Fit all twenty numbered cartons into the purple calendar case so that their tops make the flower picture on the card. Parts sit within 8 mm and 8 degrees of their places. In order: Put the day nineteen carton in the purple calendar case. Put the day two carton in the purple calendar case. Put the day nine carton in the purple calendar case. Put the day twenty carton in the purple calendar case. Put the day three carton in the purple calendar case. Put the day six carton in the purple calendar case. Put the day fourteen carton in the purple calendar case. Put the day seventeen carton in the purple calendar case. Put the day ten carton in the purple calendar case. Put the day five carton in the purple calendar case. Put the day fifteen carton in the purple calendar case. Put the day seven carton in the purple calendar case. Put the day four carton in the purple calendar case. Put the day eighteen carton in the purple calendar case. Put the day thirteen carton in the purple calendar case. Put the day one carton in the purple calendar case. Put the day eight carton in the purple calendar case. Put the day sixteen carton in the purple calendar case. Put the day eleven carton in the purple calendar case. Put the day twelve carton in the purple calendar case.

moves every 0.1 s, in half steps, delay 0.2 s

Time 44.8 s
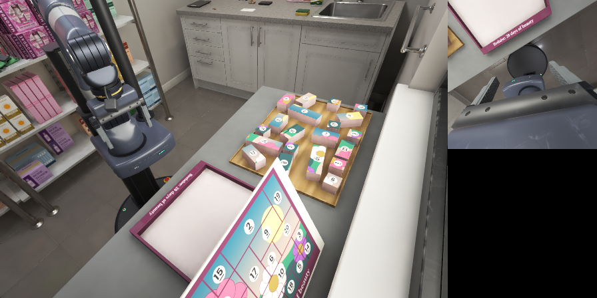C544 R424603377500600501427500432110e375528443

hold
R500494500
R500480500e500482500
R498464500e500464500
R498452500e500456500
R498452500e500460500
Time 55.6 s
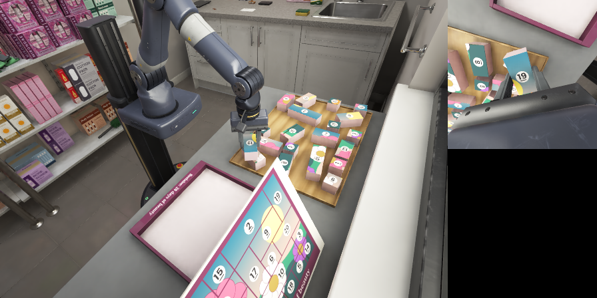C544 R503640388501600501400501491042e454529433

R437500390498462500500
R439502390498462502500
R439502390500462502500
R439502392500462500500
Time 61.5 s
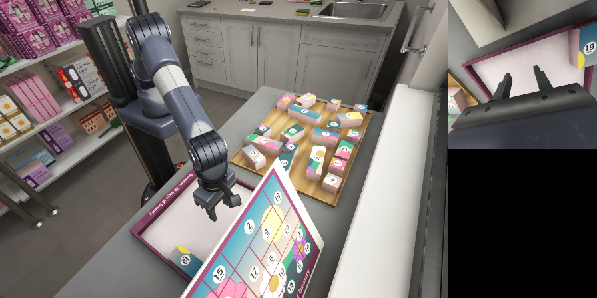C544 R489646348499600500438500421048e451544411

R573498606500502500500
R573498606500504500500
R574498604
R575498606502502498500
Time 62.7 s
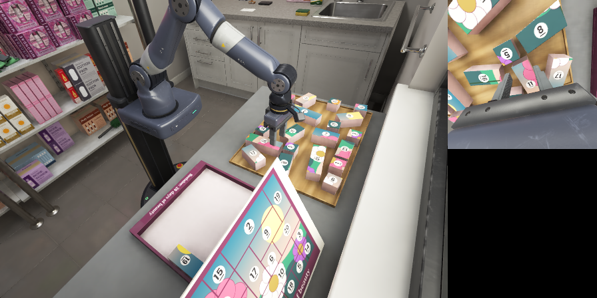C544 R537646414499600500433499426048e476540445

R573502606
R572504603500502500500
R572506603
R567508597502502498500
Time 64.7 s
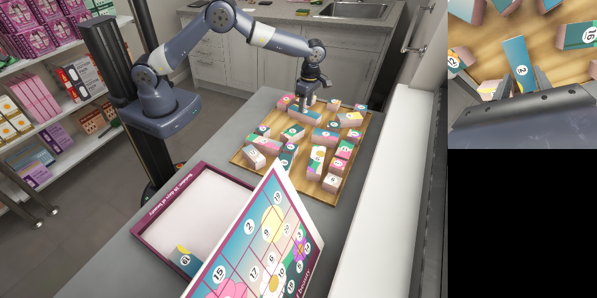C544 R568649456499600500430499429048e492554464

R498508498
R500518498
R500528498
R498530500502500500500
R496520499
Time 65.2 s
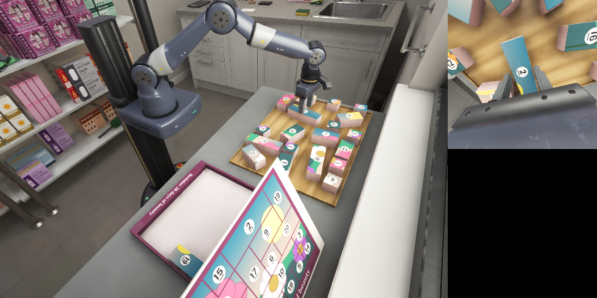C544 R569653456499600500430499429048e493557464

R498504498500500500500
hold
R498498500500500500488
hold
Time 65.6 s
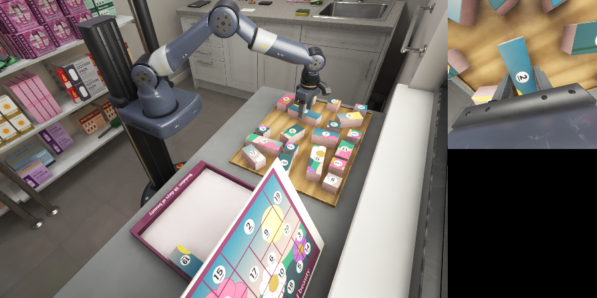C544 R569656456499600501430499429048e494558463

hold
hold
hold
hold
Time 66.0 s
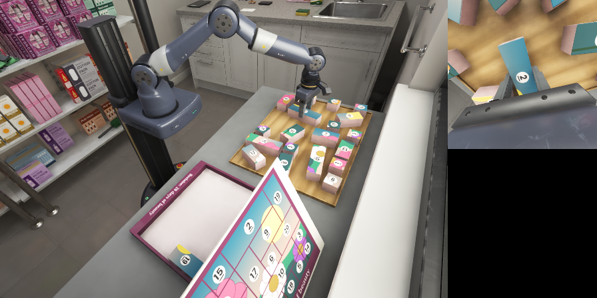C544 R569656456499600501430499429043e494558463

R496478499500500500490
R496454499
R496440497
R491440494500498500500
R470452475500490500500
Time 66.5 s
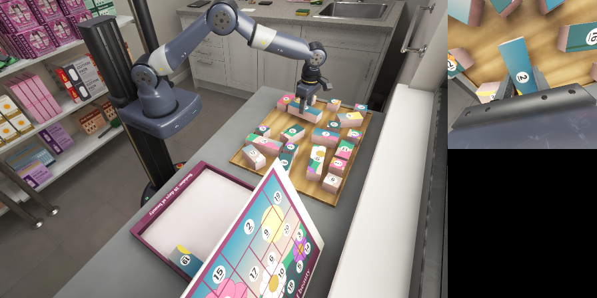C544 R568648456499600500430499429042e492555464

R447468453500484500500
R429480429500476500500
R421486416500470500500
R418490409500466500500
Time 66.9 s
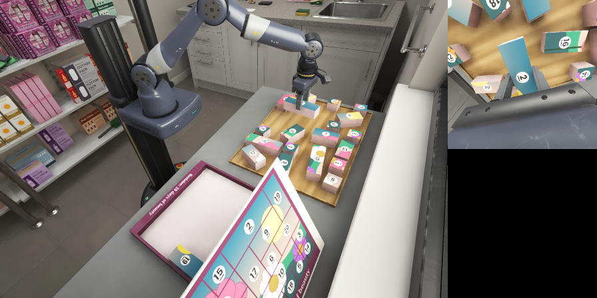C544 R559641446499600500439500421042e484544459

R420492407500464500500
R421494405500462502500
R423496404500462502500
R427496402500460500500
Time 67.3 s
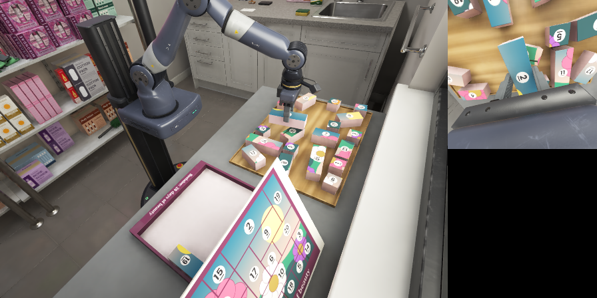C544 R540640424499600501466501406042e474536450

R426496400500458500500
R427496402500458500500
R429498403498458500500
R430498401498458500500
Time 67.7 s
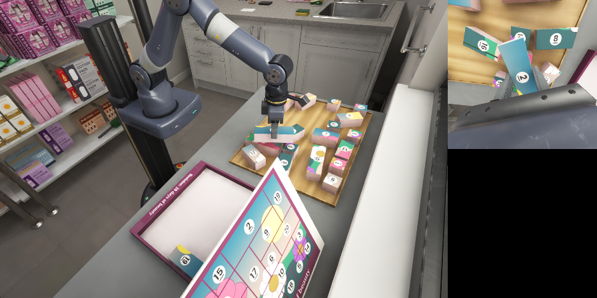C544 R526639405499600502492502400042e466533440

R432500401500458500500
R432500397500458500500
R432500397500458500500
R432500397498458500500
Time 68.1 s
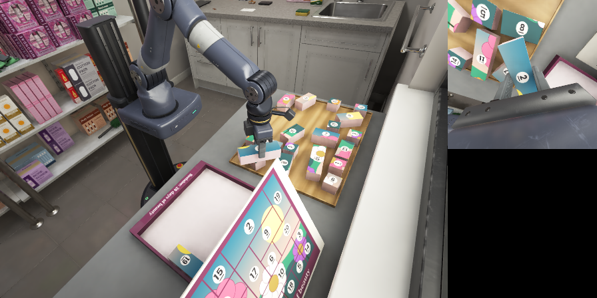C544 R509640380500600502528502404042e459534430

R436500398498458502500
R436500396498458502500
R438502396500462500500
R439504394500464500500
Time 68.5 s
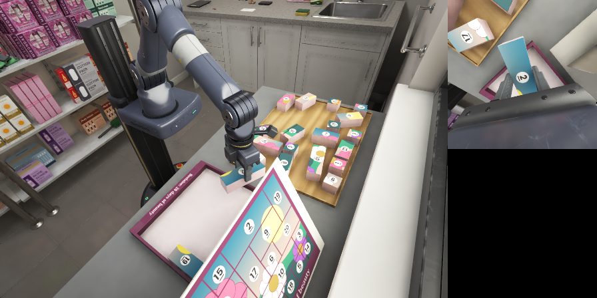C544 R497640361499600501553502415042e454538419

R441504395500466500500
R444506397498468500500
R447506404498470500500
R458506426498478500500
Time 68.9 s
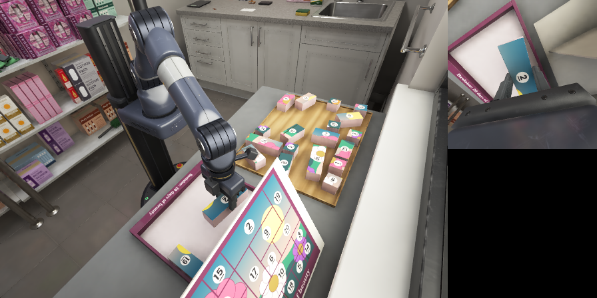C544 R483642335499600502575502434042e449549406

R472506451498486500500
R486502477
R495500495
R500498502500500500500
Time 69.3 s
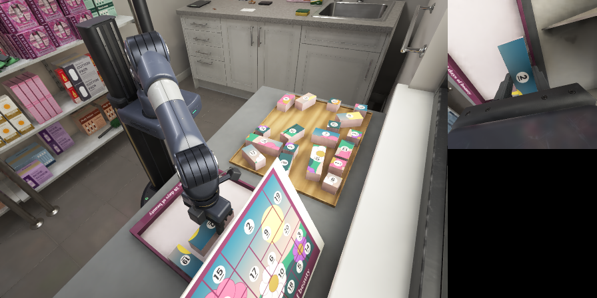C544 R477643326499600501581501441042e446557399

hold
hold
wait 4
R501496504
hold
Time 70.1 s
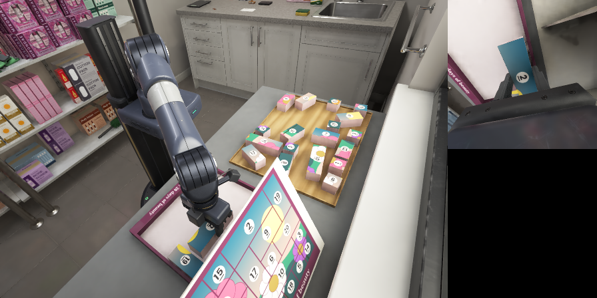C544 R478643326499600501581501441042e446557399

hold
hold
R498506502
R498516502498500498500
R498524502
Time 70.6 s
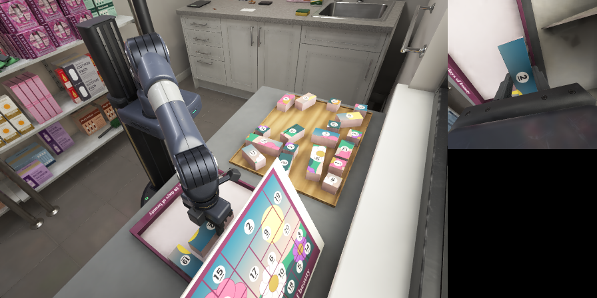C544 R478643326499600501581501441042e446557399

R500526502
R498532502
R498532500
R499532496
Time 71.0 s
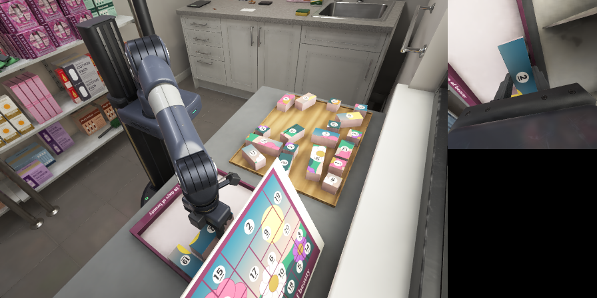C544 R478649326500600501581500441042e446559398

R501530492
R501518496
R500504500
hold
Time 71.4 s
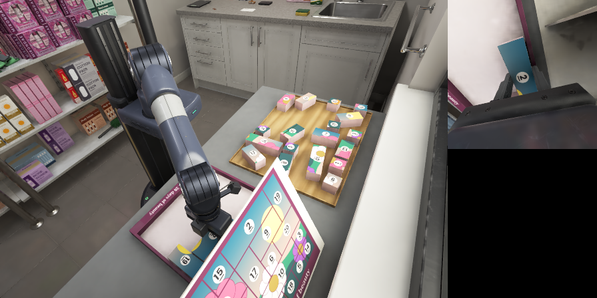C544 R478656325500600501581500441042e447564396

hold
R500498502500500500510
R500498502500500500506
hold
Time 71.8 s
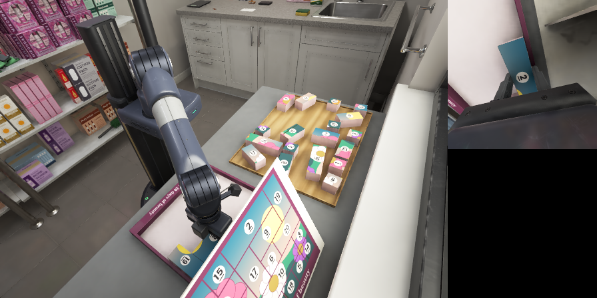C544 R478656325500600501581500441047e447564396

hold
hold
hold
R497478504
R501460508
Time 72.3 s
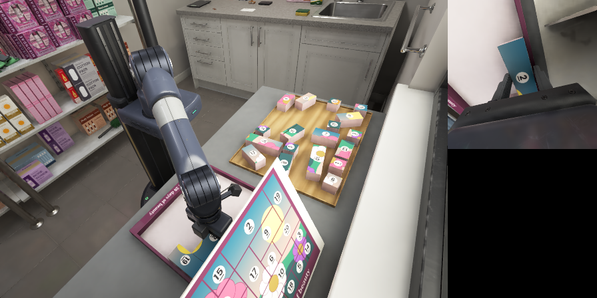C544 R478656325500600501581500441048e447564396

R509456530500504498500
R523462559502508498500
R543470584505510497500
R558480601507514497500
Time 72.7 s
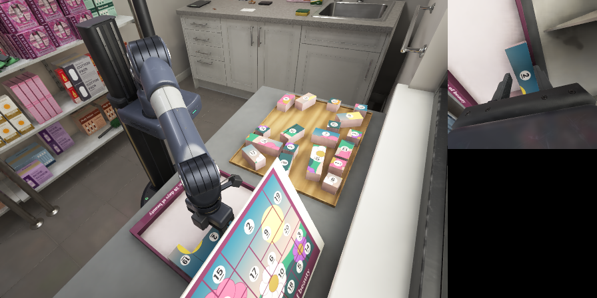C544 R482647333501600502578500438048e447555401

R569488605507516495500
R576490604505518493500
R579494599507518493500
R585494598507520493500
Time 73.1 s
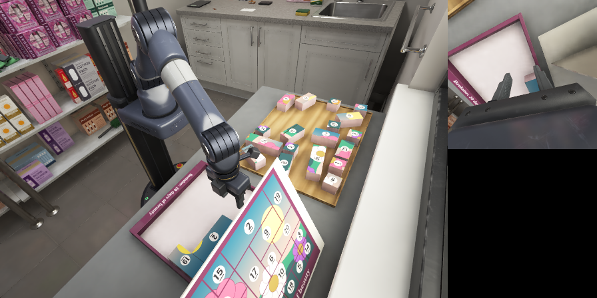C544 R497645355506600505570500429048e453545412

R587496596507520493500
R586496592507520493500
R590498592508522491500
R589498588506522491500
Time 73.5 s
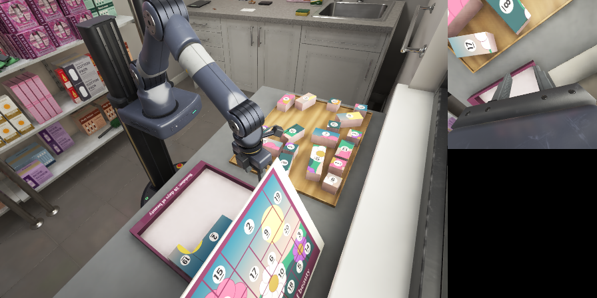C544 R517645375511599509558501419048e460541421

R593498587506522491500
R593498583506520489500
R595500583506520489500
R595500583504522489500
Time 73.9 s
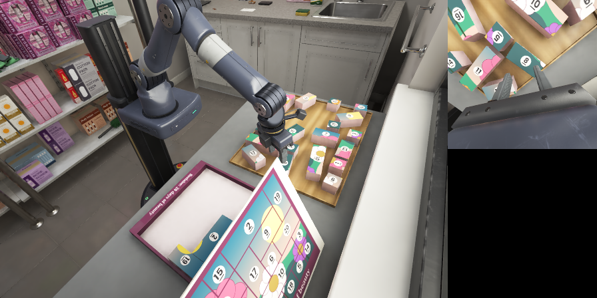C544 R538645394520598510544501410048e468541430

R598500581504522490500
R598498578504520490500
R601500576504520489500
R599502574504520489500
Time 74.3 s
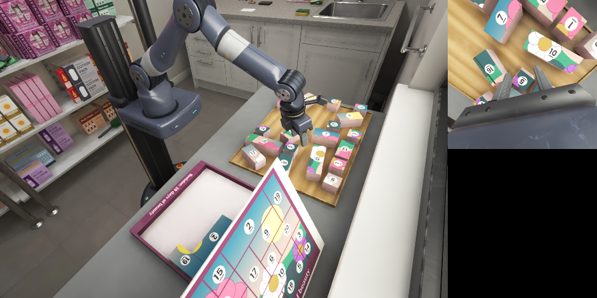C544 R557645409526596509531500405048e477545438

R601502572502520490500
R602500570502520490500
R602502566502518490500
R605502564502516490500
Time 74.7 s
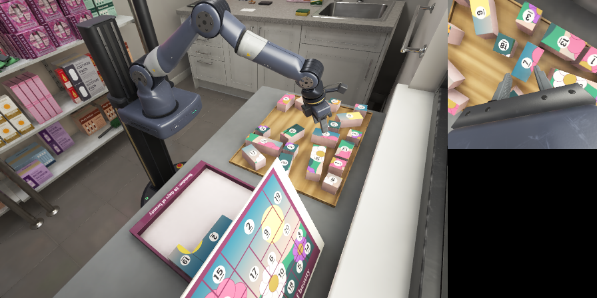C544 R580646425534594506516500401048e488553446

R603504560500514490500
R596506555499514492500
R574506543501510494500
R551506533501506496500
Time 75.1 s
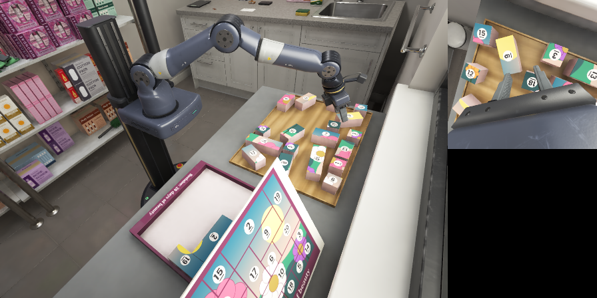C544 R602647438540592502504500400048e499572454

R522502514499504496500
R505500505
hold
hold
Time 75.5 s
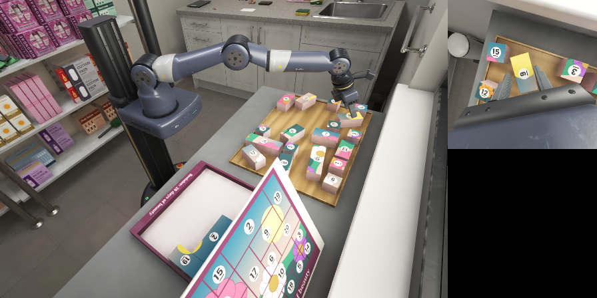C544 R610648442542591500501500400048e502584457

hold
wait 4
R494496497
hold
hold
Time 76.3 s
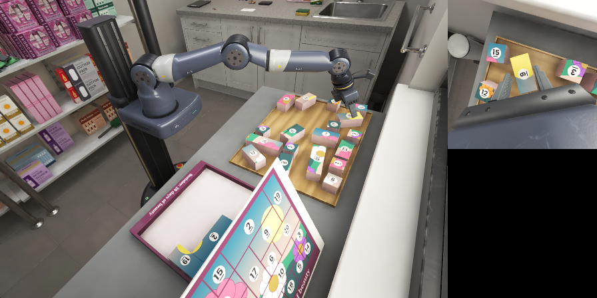C544 R609648442542591500501500400048e502583457

hold
R496508499
R496520499502500500500
R496526499
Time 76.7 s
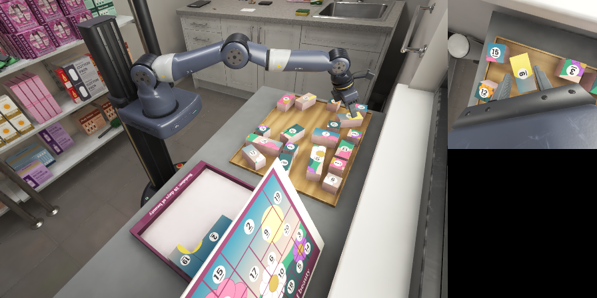C544 R609649442542591500501500400048e502583457

R498524500
R498514502500500500500
hold
hold
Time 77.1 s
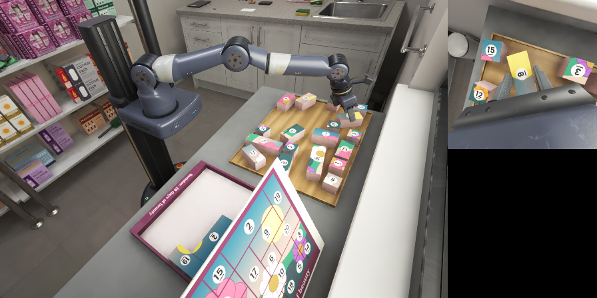C544 R609654442541591501501500400048e502586456

R496498499500500500487
hold
hold
hold
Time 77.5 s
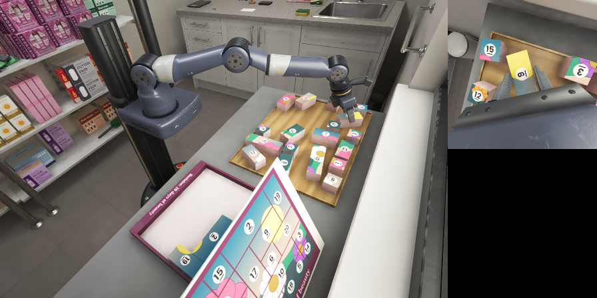C544 R609654442541591501501500400044e502586456

hold
hold
R498474500500500500490
R496452499
R494436497
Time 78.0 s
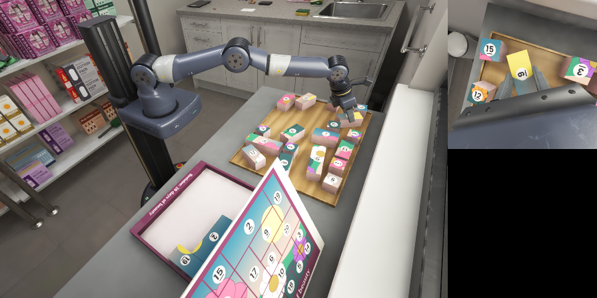C544 R609653442541591501501500400042e502586456

R489440492500502500500
R473454477500510500500
R450470459500518500500
R423478440500526500500
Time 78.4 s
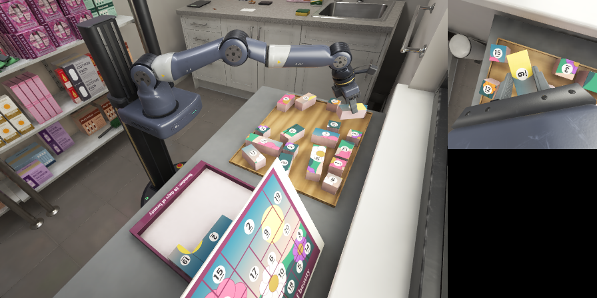C544 R607642440541591499498500400042e500575456

R403484425500534500500
R396490420500538500500
R394494417500542502500
R394496417500544502500
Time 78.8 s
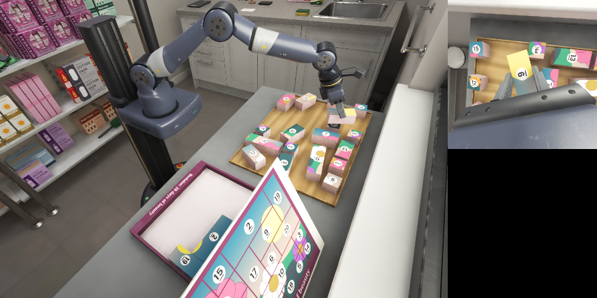C544 R585638423540591488471500404042e489552452

R394496417500546502500
R396498418500548502500
R396498418500550502500
R395498415500550500500
